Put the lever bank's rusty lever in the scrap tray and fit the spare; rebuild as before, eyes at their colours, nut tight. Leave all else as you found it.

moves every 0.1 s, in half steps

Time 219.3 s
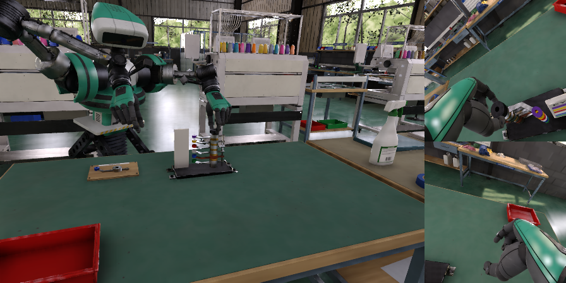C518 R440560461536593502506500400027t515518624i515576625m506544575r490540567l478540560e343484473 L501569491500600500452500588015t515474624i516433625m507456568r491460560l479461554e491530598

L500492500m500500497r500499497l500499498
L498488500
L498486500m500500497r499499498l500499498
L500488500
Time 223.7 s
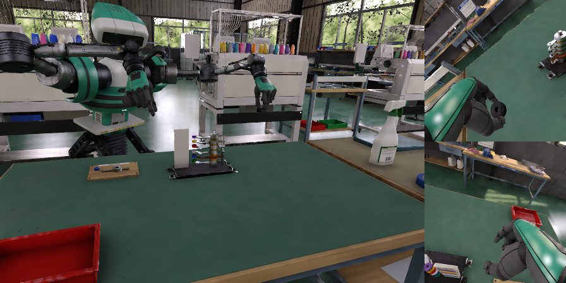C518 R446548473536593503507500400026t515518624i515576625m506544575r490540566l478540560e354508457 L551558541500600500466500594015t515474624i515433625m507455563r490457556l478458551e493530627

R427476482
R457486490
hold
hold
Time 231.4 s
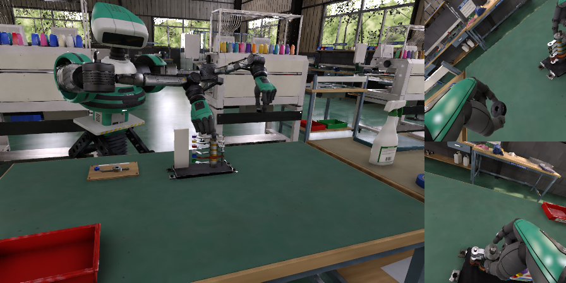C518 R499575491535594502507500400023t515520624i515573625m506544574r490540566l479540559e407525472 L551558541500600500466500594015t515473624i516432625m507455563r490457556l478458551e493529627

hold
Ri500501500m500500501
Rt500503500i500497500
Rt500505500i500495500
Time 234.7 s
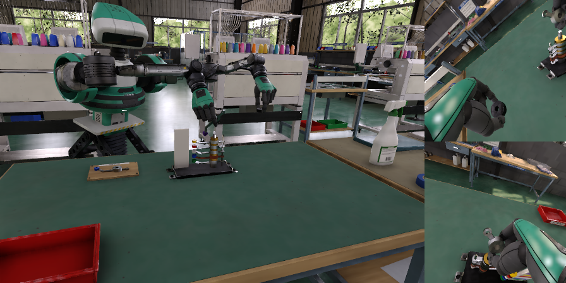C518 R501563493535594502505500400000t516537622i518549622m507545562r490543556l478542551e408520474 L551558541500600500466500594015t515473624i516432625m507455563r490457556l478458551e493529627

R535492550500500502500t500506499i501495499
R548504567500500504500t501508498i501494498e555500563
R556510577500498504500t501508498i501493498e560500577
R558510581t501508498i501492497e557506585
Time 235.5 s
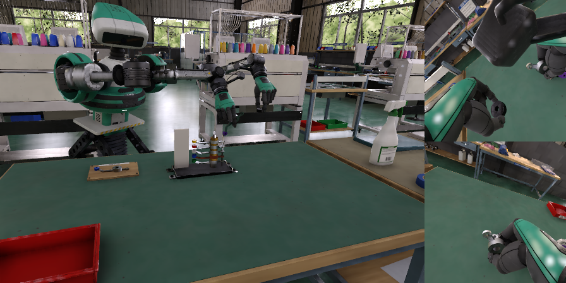C518 R521573523530595502507500400000t516537623i518548624m507545562r490543556l478542551e428524506 L551558541500600500466500594015t515473624i516432625m507455563r490457556l478458551e493529627

R515590521i502489495e512570531
R504598508t501512496e505570514
R500596500e499564510
R498592500498500500500e497560514
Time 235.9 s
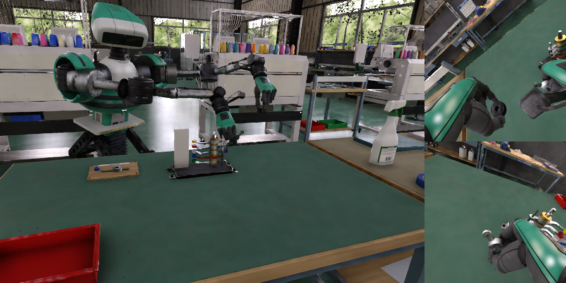C518 R523593524530595502507500400000t515537623i517547623m507545562r490543556l478542551e429539511 L551558541500600500466500594015t515473624i516432625m507455563r490457556l478458551e493529627

R498576500
R498558500
R498534500
R498514500t501509497i501493497
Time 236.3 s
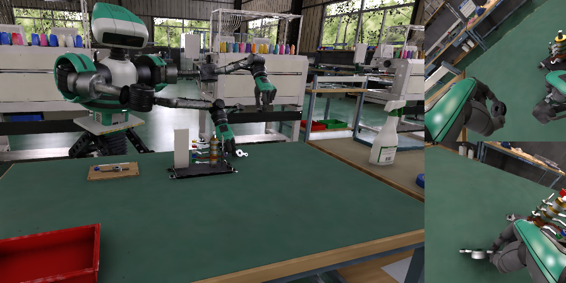C518 R522604524530595502507500400000t514538623i518547623m507545562r490543556l478542551e429546514 L551558541500600500466500594015t515473624i516432625m507455563r490457556l478458551e493529627

R498502500t502506498i501495498
hold
Rt501501502i499503502m499499512r500498510l501497509
hold
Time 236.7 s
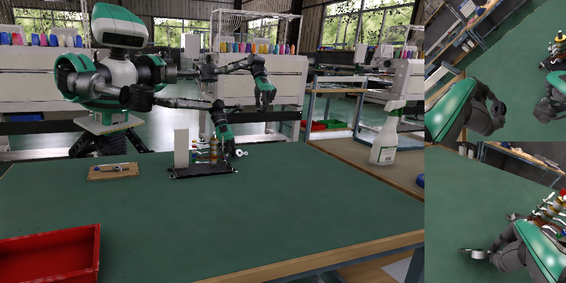C518 R522605524530595502507500400000t514538624i517550625m506543569r490541561l479539556e429547514 L551558541500600500466500594015t515473624i516432625m507455563r490457556l478458551e493529627

Rt502497501i499508501m500500506r500499505l500499504
R500498496t502497500i499508500m500500502r500500502l500500501
R500500492t501501500i500503500m500500501l500500501
R501500490t500497500i499506499r500500502
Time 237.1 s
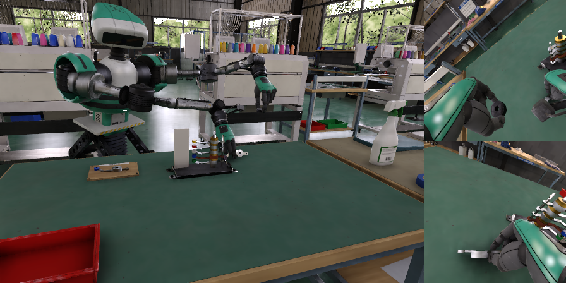C518 R523605523530595502507500400000t515536625i516555626m506544573r490540565l478539559e429547514 L551558541500600500466500594015t515473624i516432625m507455563r490457556l478458551e493529627

R500498492t500499500i500503500m500500501
R501498490t500494500i499507500
R501496490t500498500i500502500
R501494490t500494500i499507500
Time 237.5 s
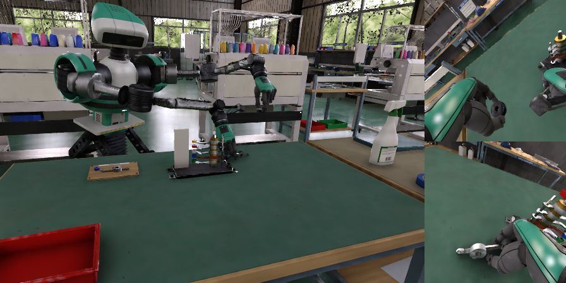C518 R523604521530595502507500400005t515532625i516561625m506544574r490540566l478539560e428546513 L551558541500600500466500594015t515473624i516432625m507455563r490457556l478458551e493529627

R500494492t500499500i500502500
R500494492t500494500i499507500
R502494492
R502496492
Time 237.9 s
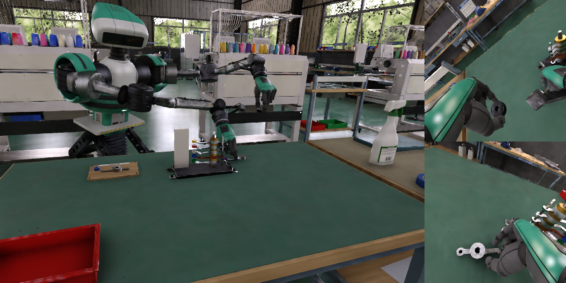C518 R523603519530595502507500400014t515526625i515567625m506544574r490540566l478539560e428546512 L551558541500600500466500594015t515473624i516432625m507455563r490457556l478458551e493529627

R500496494
R500496494
R502496494
R502496494
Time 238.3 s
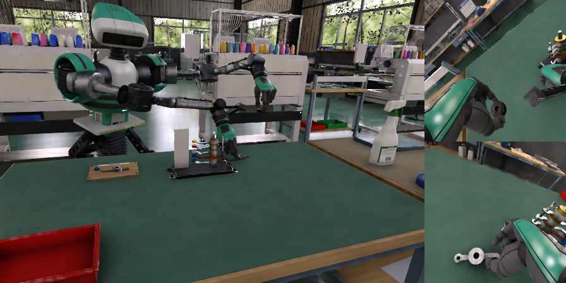C518 R524603518530595502507500400015t515525625i515568625m506544574r490540566l478539560e428546511 L551558541500600500466500594015t515473624i516432625m507455563r490457556l478458551e493529627

R500498494
R500500492
R502500494
R502498494 Lt502487497i501514496
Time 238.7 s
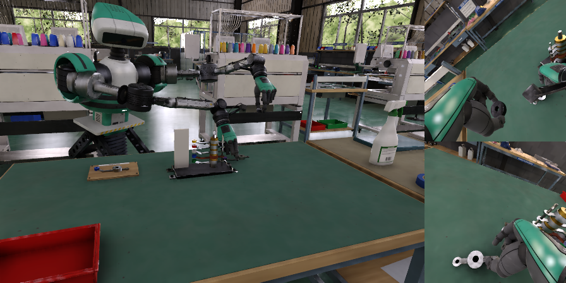C518 R524603517530595502507500400015t515525625i515568625m506544574r490540566l478539560e428546511 L551558541500600500466500594015t515473624i516432625m507455563r490457556l478458551e493529627

R500498496
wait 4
R500500500
hold
hold
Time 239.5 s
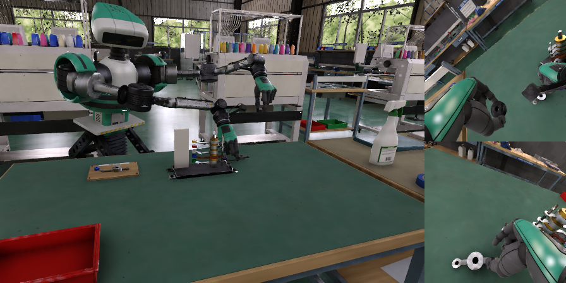C518 R524603516530595502507500400015t515525625i515568625m506544574r490540566l478539560e428546511 L551558541500600500466500594015t517474624i515433625m507455563r490457556l478458551e493529627

R498500502
hold
Lt500487496
R500480500t500496500i500504500
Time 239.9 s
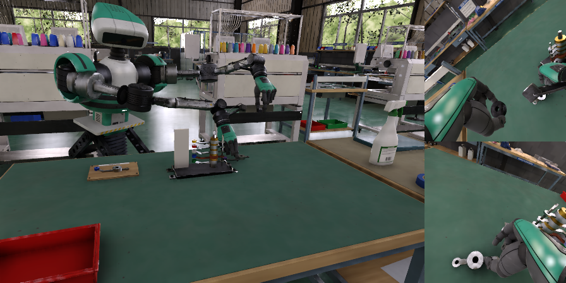C518 R524603516530595502507500400015t515525625i515568625m506544574r490540566l478539560e428546511 L551558541500600500466500594015t516474624i515432625m507455563r490457556l478458551e493529627

R500448500t500493500i500507500
R500418500
R500404500
R500398500e501448490
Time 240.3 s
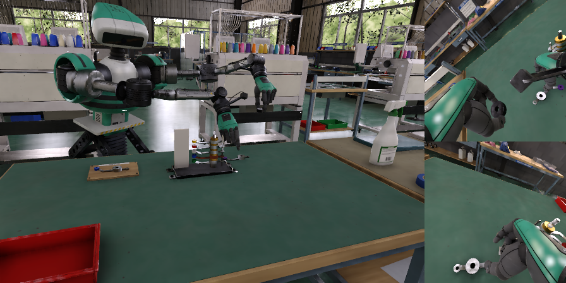C518 R524587516531595501507499400025t515519625i515575625m506544574r490540566l478539560e428539508 L551558541500600500466500594015t516474624i515433625m507455563r490457556l478458551e493529627

R498398496e499446490 Lt499487497
R487404487e489452473
R469414472502500498500e481452445
R450434455502500496500e468456420
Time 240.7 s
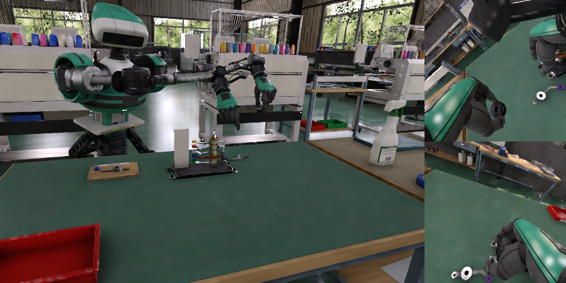C518 R521567513531595502506500400026t515519625i515575625m506544574r490540566l478539560e427528502 L551558541500600500466500594015t515474624i515433625m507455563r490457556l478458551e493529627

R435460440500502496500e451474405
R428478434500502496500e443486405
R426488432
R433498438500500498500
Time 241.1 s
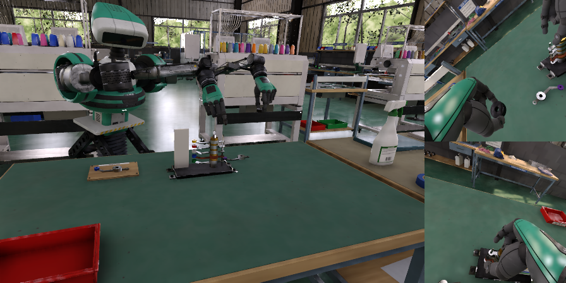C518 R507561500534594501506499400026t515519625i515575625m506544574r490540566l478539560e415524481 L551558541500600500466500594015t515474624i515433625m507455563r490457556l478458551e493529627

R446514453
R466538470500500498500
R485566487
R496576498t500501500i500499500
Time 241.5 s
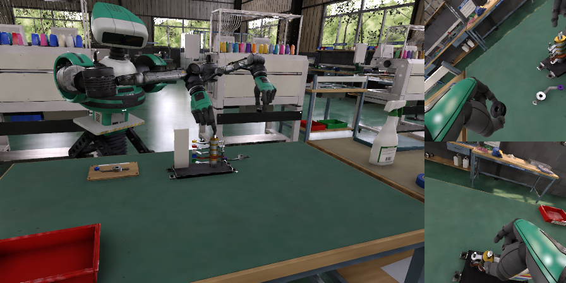C518 R499568492536593502506500400026t515519625i515575625m506544574r490540566l478539560e407529472 L551558541500600500466500594015t515474624i515433625m507455563r490457556l478458551e493529627

R500564500e500524500
R498542500e504510502
R498516502
hold
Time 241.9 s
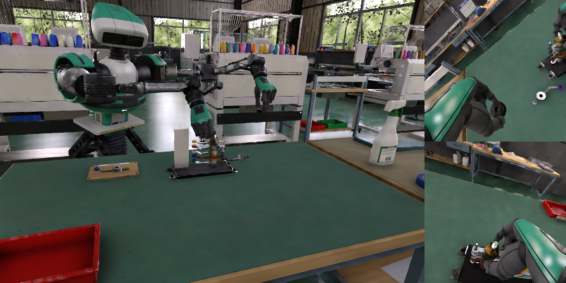C518 R499578492536593502506500400024t515520625i515574625m506544574r490540566l478539560e407533472 L551558541500600500466500594015t515474624i515433625m507455563r490457556l478458551e493529627

hold
Rt500506500i500495500
hold
Rt500506500i500495500
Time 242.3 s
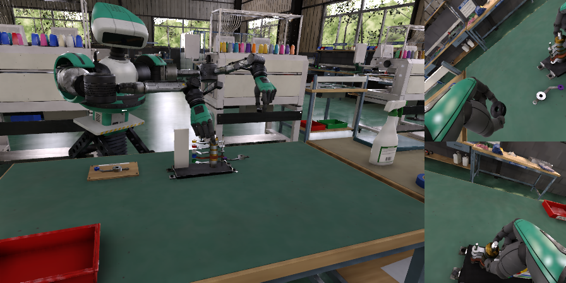C518 R499578492536593502506500400018t515524625i515571626m506544574r490540566l478539560e407532472 L551558541500600500466500594015t515474624i515433625m507455563r490457556l478458551e493529627

Rt500505500i500495500
Rt500500499i500495500
Ri500497500
Rt501508498i501494498m500500499r500500499l501500499
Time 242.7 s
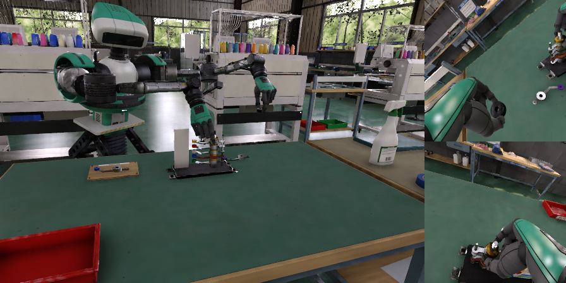C518 R499578493536593502506500400016t515524624i515567626m506544574r490540566l478539560e407532472 L551558541500600500466500594015t515474624i515433625m507455563r490457556l478458551e493529627

Rt501515497i501489497m500500497r500500497l501500497
Rt502519496i502485496
Ri502485496m500500497r500500497l501500497
Rm500500497r500500497l501501497
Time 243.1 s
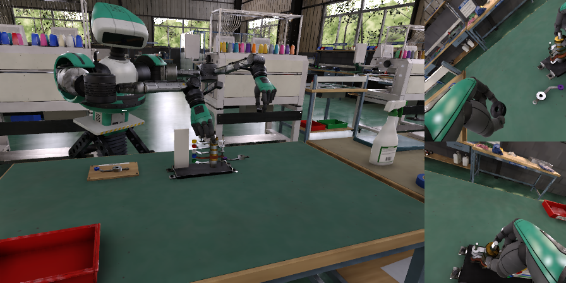C518 R499578493536593502506500400013t515527624i516567626m506544571r490540563l479539557e407532472 L551558541500600500466500594015t515474624i515433625m507455563r490457556l478458551e493529627

Rm500500497
Rm500500497r500500497l500500498
Rm500500497l500500498
Rm500500497r500501497l500500498
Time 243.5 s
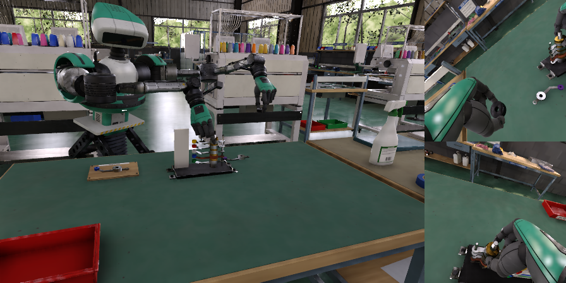C518 R499578493536593502506500400013t515527624i516567626m506544567r490540559l479539554e407532472 L551558541500600500466500594015t515474624i515433625m507455563r490457556l478458551e493529627

R500486498
R500464498500502500500m500500497r500501498l500501499
R500438500
R500422500500502500500
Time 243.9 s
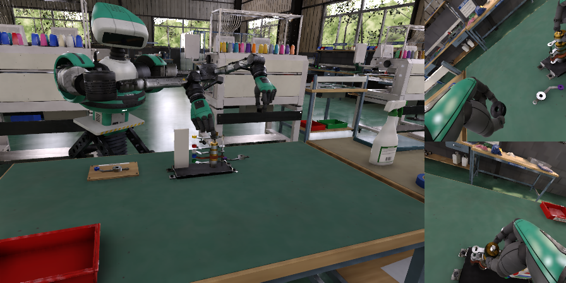C518 R499571493536593501505500400013t515527625i516567625m506544564r490541557l478540552e408530473 L551558541500600500466500594015t515474624i515433625m507455563r490457556l478458551e493529627

R493428510500502502500m500501499r500501499l500501499
R483450525500500504500
R466474542500498506500e500482502
R445490553500498508500e490472495
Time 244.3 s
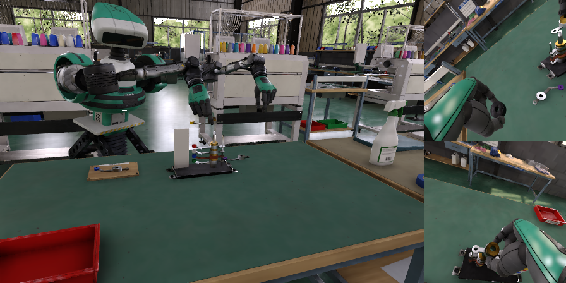C518 R495560497533594501505500400013t515527625i516567626m506545563r490542556l478541551e408525473 L551558541500600500466500594015t515474624i515433625m507455563r490457556l478458551e493529627

R423502550500498506500e475458485
R404508533e455448474
R395520516502500502500e442446469
R395532508e440460469
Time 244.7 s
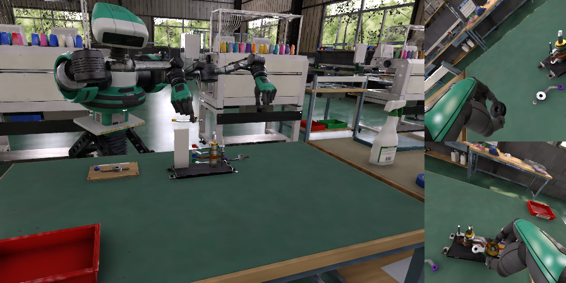C518 R476562504532595501506499400013t515527625i516567626m506545563r490542556l478541551e400515469 L551558541500600500466500594015t515474624i515433625m507455563r490457556l478458551e493529627

R410552505e455494474
R436576502e477524481
R462598500e497540490
R484606499500502502500e510544497
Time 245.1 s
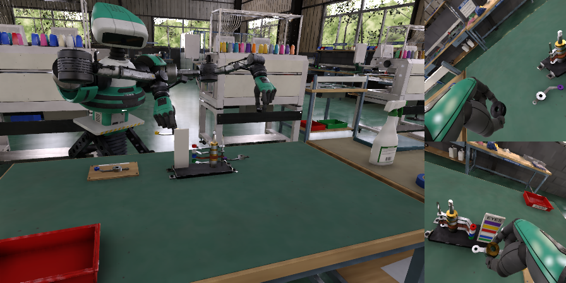C518 R462578505531595502506500400013t515527625i516567626m506545563r490542556l478541551e394518464 L551558541500600500466500594015t515474624i515433625m507455563r490457556l478458551e493529627

R494604500e518546503
R496598500e516558503
R496582500
R498558500
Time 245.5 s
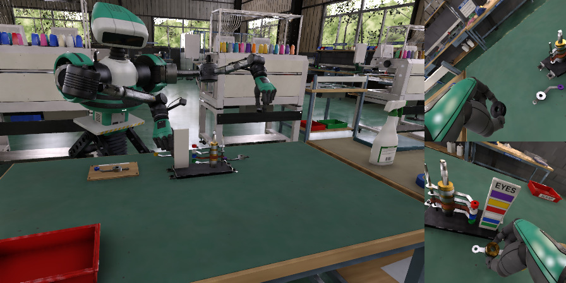C518 R461599505531595502505500400013t515527625i516567626m506545563r490542556l478541551e397529464 L551558541500600500466500594015t515474624i515433625m507455563r490457556l478458551e493529627

R500536500
R498524502
R498514502
hold
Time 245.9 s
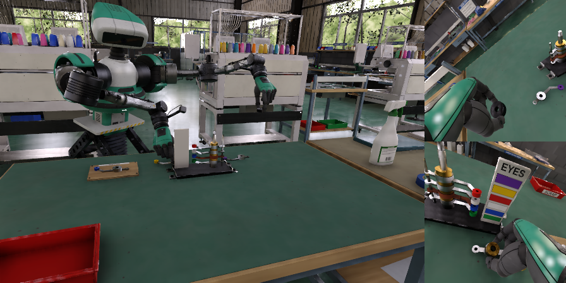C518 R461605505531595502505500400013t515527624i516567626m506545563r490542556l478541551e398533465 L551558541500600500466500594015t515474624i515433625m507455563r490457556l478458551e493529627

hold
Rt501512497i501488497r500501499
R500498498t500504499i500496499r500501500
Rt500499500i500501500r500499500
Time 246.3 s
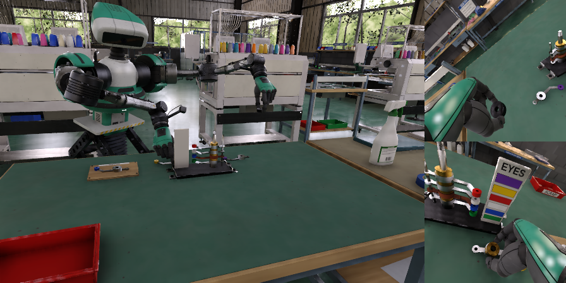C518 R461605505531595502505500400014t515527625i515567626m506545563r490543556l478541551e398533465 L551558541500600500466500594015t515474624i515433625m507455563r490457556l478458551e493529627

R500490500t500499500r500499500
R500460502t500498500i500502500
R500428502t500498500i500502500e492460496
R500406502t500494500i500505500m500499503r500499502l500499501
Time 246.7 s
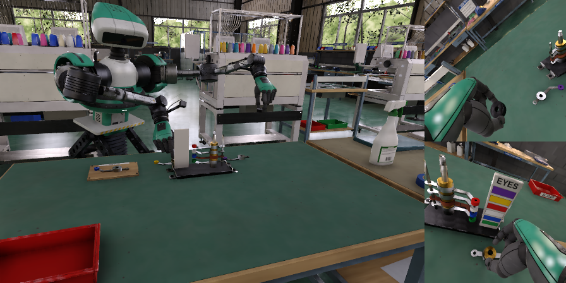C518 R461597505531595502505500400018t515525625i515570626m506545563r490542556l478541551e397528464 L551558541500600500466500594015t515474624i515433625m507455563r490457556l478458551e493529627

R502398500t500493500i500506500m500499507r500499506l500499503
R504396500m500498507l501498504
R510398501m500500506l501499505e492454504
R528406500m500500505r500500502e501454510
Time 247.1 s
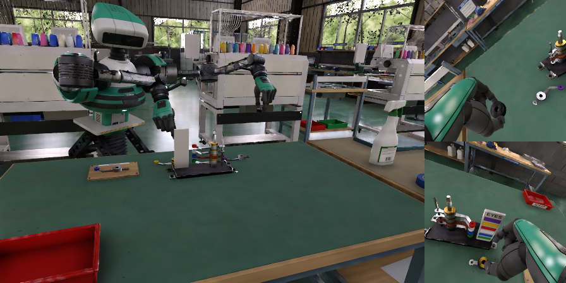C518 R462575505531595501505500400026t515518625i515575626m506543570r490541562l479539555e394519464 L551558541500600500466500594015t515474624i515433625m507455563r490457556l478458551e493529627

R552418499500498498500r500500502l500500503e515466517
R576442496500498496500e531476526
R593466493500500494500r500500502l500500502
R599480487500500492500
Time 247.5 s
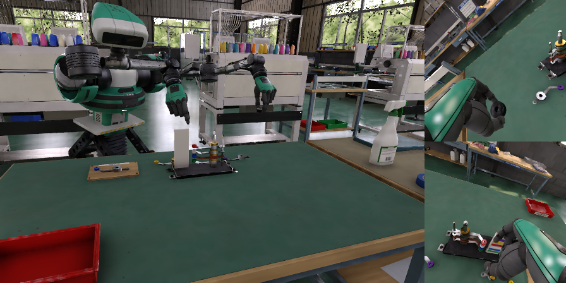C518 R477562504532595502506500400027t515518625i515576626m506543574r490541564l478539559e400513469 L551558541500600500466500594015t515474624i515433625m507455563r490457556l478458551e493529627

R597490479500500492500r500500502
R587496457e531504524
R571504442e517506513
R547526448e508516502
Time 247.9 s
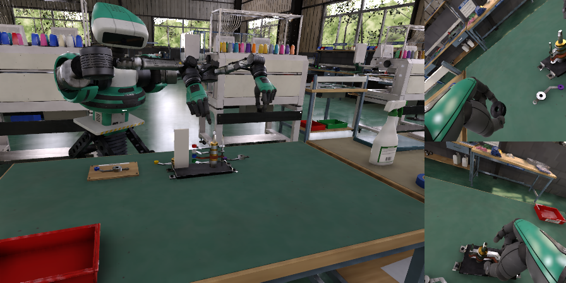C518 R496560497535594502505500400027t515518625i515576626m506543574r491541566l479539559e406514474 L551558541500600500466500594015t515474624i515433625m507455563r490457556l478458551e493529627

R524554467e508528498
R509578484498500498500e506534496
R500592496t501501500i500499500e506540496
R498578500t500506499i500494499r500500499
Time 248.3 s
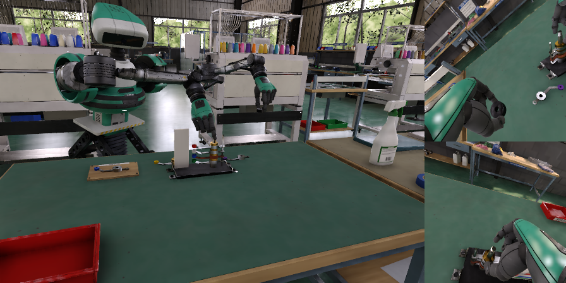C518 R500575492535594502506500400026t515518625i515576626m506543574r491541566l479539559e408521474 L551558541500600500466500594015t515474624i515433625m507455563r490457556l478458551e493529627

R498556500t500502500i500498500r499500500
R498530500
hold
hold
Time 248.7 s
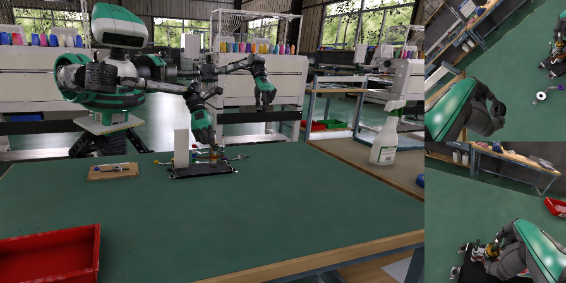C518 R499583492536593502506500400023t515520625i515573626m506543574r490541566l478539559e408525474 L551558541500600500466500594015t515474624i515433625m507455563r490457556l478458551e493529627

Rt501503500i500496500
Rt501505500i500494500
Rt500505500i500494500
Rt500505500i500494500
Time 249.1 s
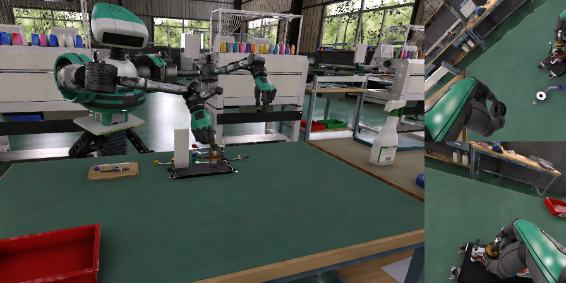C518 R499583492535593502506500400016t515524625i515568626m506543574r490541566l478539559e408525474 L551558541500600500466500594015t515474624i515433625m507455563r490457556l478458551e493529627

Rt499500500i500494500
Rt500501499i500498499
Rt501508498i501493498m500500499r500500499
Rt501515496i501488496m500500497r500500497l501500497
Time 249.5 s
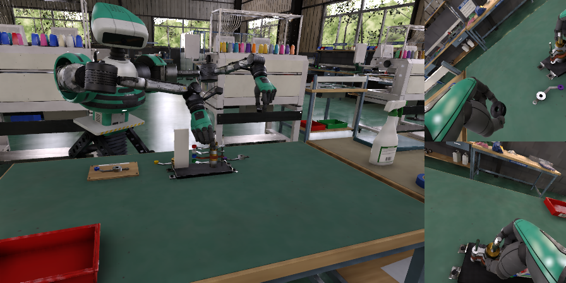C518 R499583492535593502506500400015t515525624i515566625m506543573r490541565l478539559e408525474 L551558541500600500466500594015t515474624i515433625m507455563r490457556l478458551e493529627

Rt501518496i502484495
Rt501516496m500500497r500500497
Rm500500497r500500497l501500498
Rm500500497l501501498
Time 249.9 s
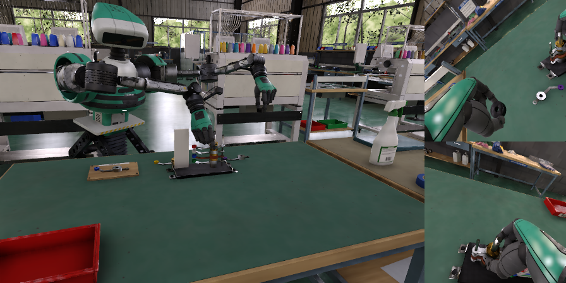C518 R500583492535593502506500400014t515526624i515565625m507543569r490540561l479539556e408525474 L551558541500600500466500594015t515474624i515433625m507455563r490457556l478458551e493529627

Rm500500497r500500497l500500498
R500494500m500500497l500500498
R500476500m500500497r500501497l500500498
R500452502
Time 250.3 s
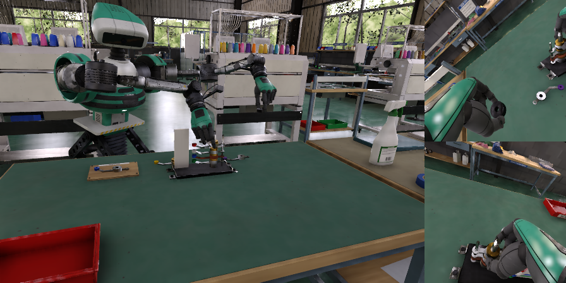C518 R500580492535594502506500400014t515526624i515565625m507543565r490541558l479540553e408524474 L551558541500600500466500594015t515474624i515433625m507455563r490457556l478458551e493529627

R500428502500502500500m500501498r500501498l500501498e494466502
R500416502e498460506
R498420506500502500500e498466506
R495440512m500501499r500501499l500501499e500476506
